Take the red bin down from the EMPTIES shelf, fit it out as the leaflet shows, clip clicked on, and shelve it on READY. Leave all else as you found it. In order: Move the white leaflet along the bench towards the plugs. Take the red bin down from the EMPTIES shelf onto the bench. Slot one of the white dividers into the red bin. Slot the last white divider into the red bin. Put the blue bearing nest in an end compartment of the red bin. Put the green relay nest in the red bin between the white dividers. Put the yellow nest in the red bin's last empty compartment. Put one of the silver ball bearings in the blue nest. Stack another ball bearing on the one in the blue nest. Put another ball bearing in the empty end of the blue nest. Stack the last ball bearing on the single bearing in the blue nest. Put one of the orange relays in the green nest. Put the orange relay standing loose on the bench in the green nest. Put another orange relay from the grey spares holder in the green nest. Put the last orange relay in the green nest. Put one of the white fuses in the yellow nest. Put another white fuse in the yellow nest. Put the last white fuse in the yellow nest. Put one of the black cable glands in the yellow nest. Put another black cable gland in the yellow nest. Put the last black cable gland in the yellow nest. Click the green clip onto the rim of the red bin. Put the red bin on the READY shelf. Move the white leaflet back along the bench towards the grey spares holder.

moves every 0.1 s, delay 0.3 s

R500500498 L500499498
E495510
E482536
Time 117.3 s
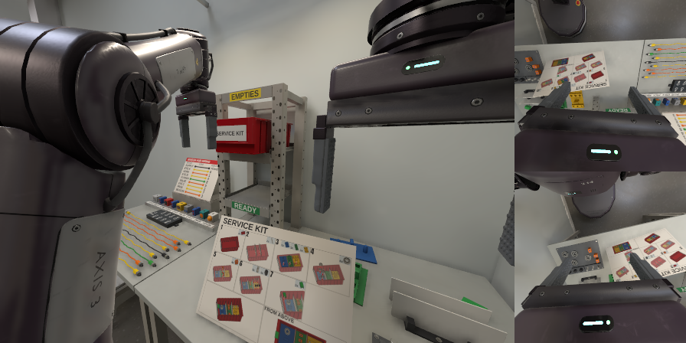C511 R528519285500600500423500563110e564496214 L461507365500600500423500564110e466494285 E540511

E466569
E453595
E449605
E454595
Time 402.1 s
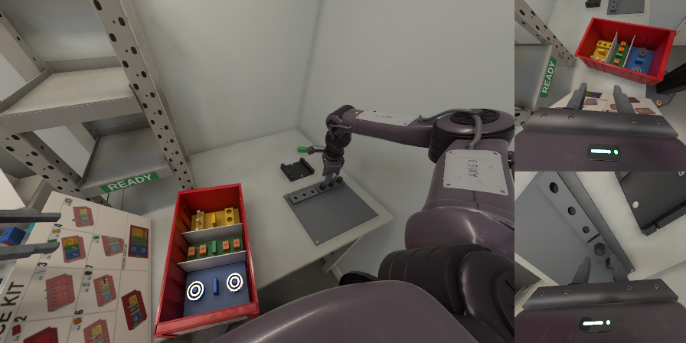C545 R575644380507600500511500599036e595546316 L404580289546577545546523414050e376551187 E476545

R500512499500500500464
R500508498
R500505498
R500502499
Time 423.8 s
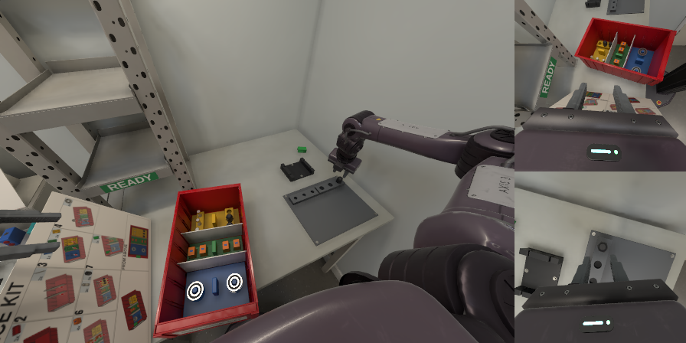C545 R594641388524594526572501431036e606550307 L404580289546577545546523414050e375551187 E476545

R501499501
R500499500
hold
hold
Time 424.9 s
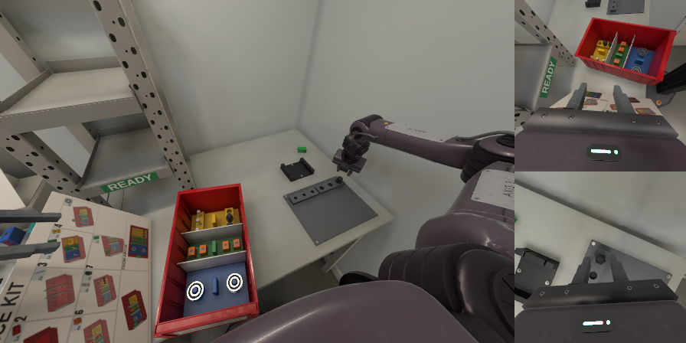C545 R598642390524592531579500439036e608552305 L404580289546577545546523414050e375551187 E476545

R502521499500497499500
R502522499
R500519499
R500515499
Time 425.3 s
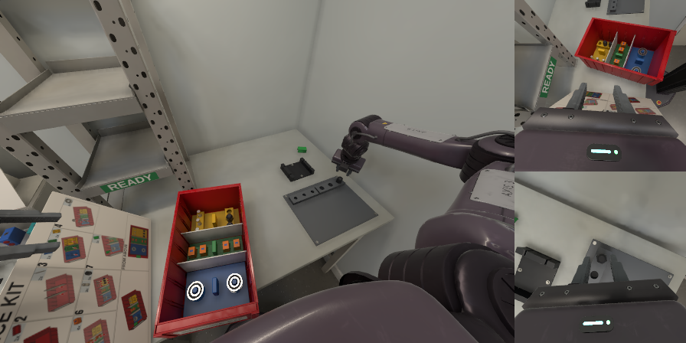C545 R597643391523592531580500440036e607552305 L404580289546577545546523414050e376551187 E476545

R500512498501500500464
R500508498
R500504499
R500501499
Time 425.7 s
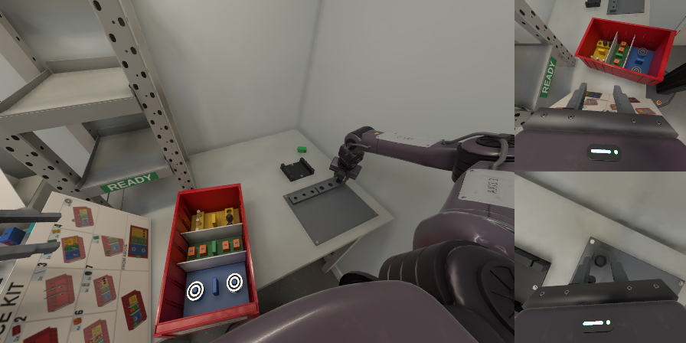C545 R598652391524592531581499441036e605553307 L404580289546577545546523414050e375551187 E476545

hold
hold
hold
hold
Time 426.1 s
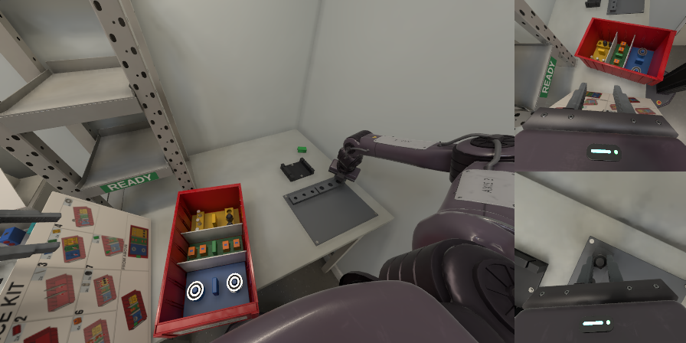C545 R598655391524592532581500441024e605554308 L404580289546577545546523414050e375551187 E476545

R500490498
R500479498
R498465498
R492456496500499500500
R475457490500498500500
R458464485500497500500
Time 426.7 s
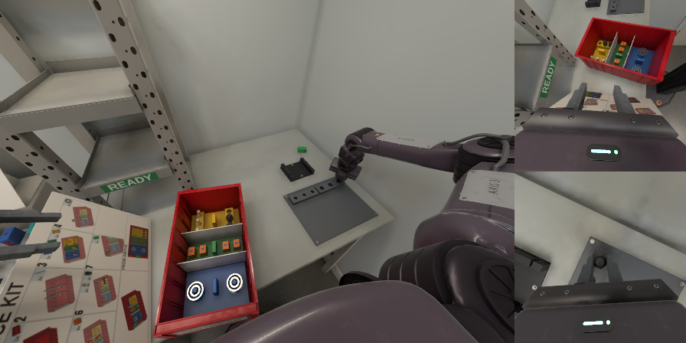C545 R598651390524592532581499441023e606553306 L404580289546577545546523414050e375551187 E476545

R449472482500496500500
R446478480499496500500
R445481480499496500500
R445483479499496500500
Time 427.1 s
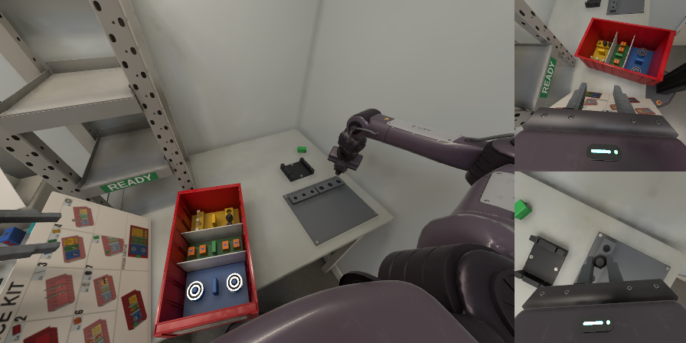C545 R587633387522592533583500444024e609552303 L404580289546577545546523414050e375551187 E476545

R444485478500496500500e477483522
R443486479500497500500e471473524
R444486479500497500500e464467524
R444488478499496500500e460465521
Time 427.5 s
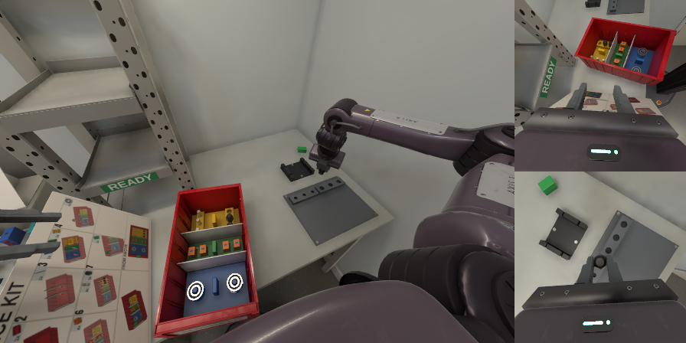C545 R564625378521592534586500449023e604549308 L404580289546577545546523414050e376551187 E476545

R445489479499496500500e456468519
R445490479500497501500e452470516
R444493478500497501500e447471512
R444494478500496500500e445477510
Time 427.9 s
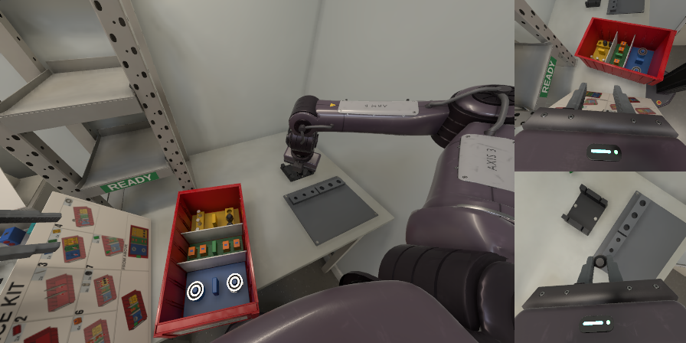C545 R538619369519592535589499454023e590535318 L404580289546577545546523414050e376551187 E476545

R443495479500496500500e443479505
R444497479499496501500e443484501
R445500479500496501500e442486496
R445504479500496501500e441492494
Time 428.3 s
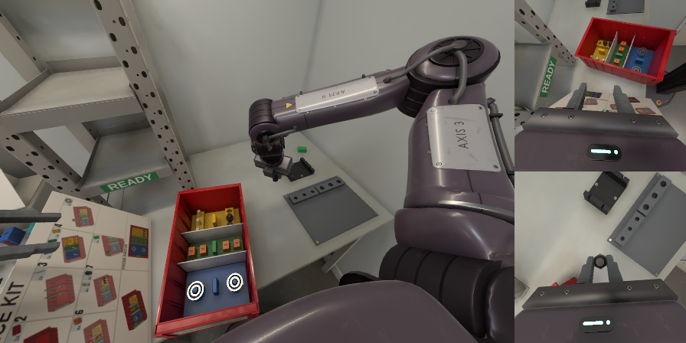C545 R513616360517592536591499458023e567523324 L404580289546577545546523414050e376551187 E476545

R447510480500496500500e444503495
R450518481500496500500e449514497
R462531485500496501500e458522499
R477542490500497501500
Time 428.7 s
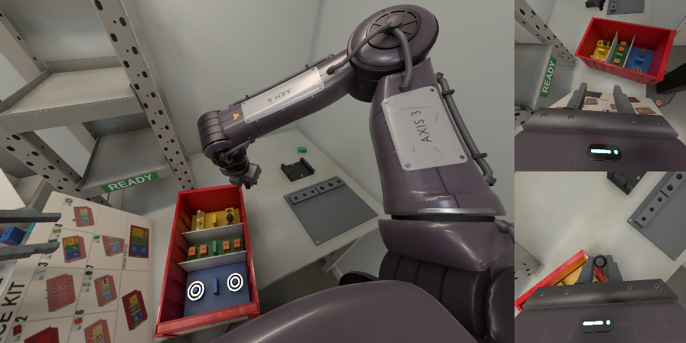C545 R488616351515592537593499464023e542516322 L404580289546577545546523414050e376551187 E476545

R491540496
R499531499e490525506
R502521499
R502513499
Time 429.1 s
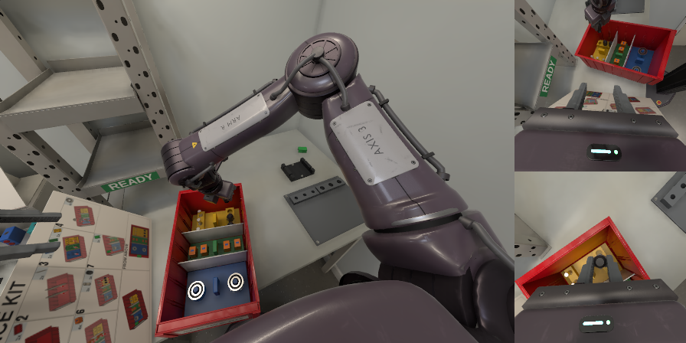C545 R471629344514592537595499468023e524524322 L405580289546577545546523414050e377551187 E476545

R501506499
R501502499
hold
R502500500
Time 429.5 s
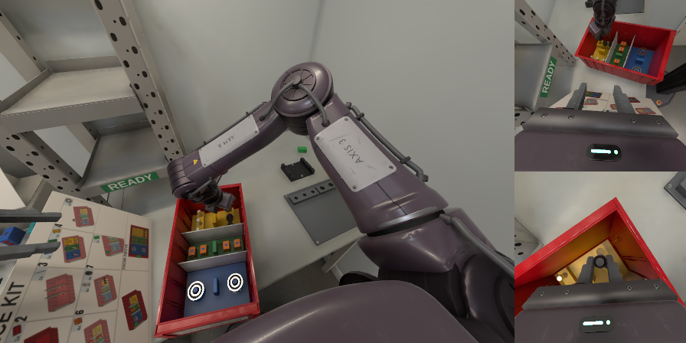C545 R470640344513592537595499469023e520532323 L404580289546577545546523414050e376551187 E476545

hold
hold
R501499499
hold
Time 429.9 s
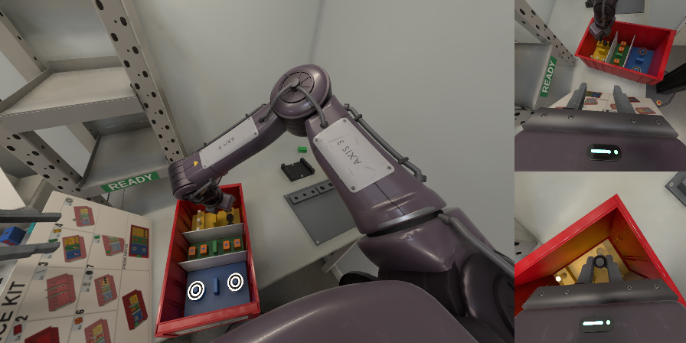C545 R470641344513592537595499469023e520533323 L404580289546577545546523414050e376551187 E476545

R502499499
hold
R502500500
hold
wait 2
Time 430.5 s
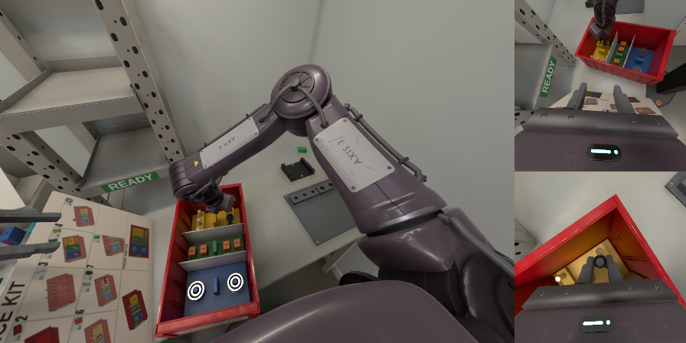C545 R470641344513592537595499469023e520533324 L404580289546577545546523414050e376551187 E476545

R502504502
R503509504
R503511505
R503510506
R503510506
